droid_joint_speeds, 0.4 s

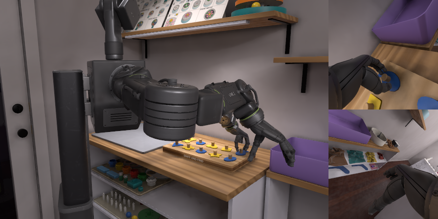R joints 113 97 -116 135 50 -77 74, 402 -400 218, 0 1 -100, 85 -52 0, 81, tips 13 -10 103, 18 89 104, 3 90 105, -11 90 102, -24 88 86. L joints 60 15 -70 60 31 -60 53, 674 87 59, 0 0 -100, -100 -6 0, 30, tips 12 -18 104, 20 -61 105, 5 -61 105, -9 -35 51, -18 -34 46. Torso joints 818. Base. Camera -94 -935 480, 33 93 -18, 94 -34 -1

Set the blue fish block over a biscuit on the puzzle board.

[0.00, 0.00, 0.00, 0.01, 0.00, -0.01, 0.00, 0.00, 0.000, 0.000, 0.000, 0.000, 0.000, 0.000, 0.000, 0.000, 0.000, 0.000, 0.000, 0.000, 0.000, 0.000, 0.000, 0.01, 0.48, 0.13, 0.79, 0.12, -0.40, 0.03, 0.51, 0.000, 0.000, 0.000, 0.000, 0.000, 0.000, 0.000, 0.000, 0.000, 0.000, 0.006, 0.007, -0.003, 0.000, 0.000, 0.000, 0.000, 0.000, 0.000]
